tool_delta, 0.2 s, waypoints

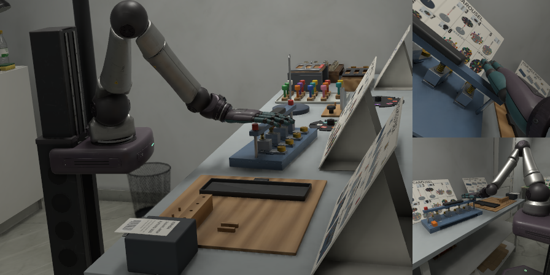R 144 495 1811, 45 88 -14, 84 -47 -27, 29, tips 55 104 74, 27 143 96, 4 153 102, -18 145 97, -40 122 85. Base. Camera 568, -2 25 97, 100 6 0

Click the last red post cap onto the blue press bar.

R500499502500500500501t501500500m500500500r500499500l500500500 B500500500
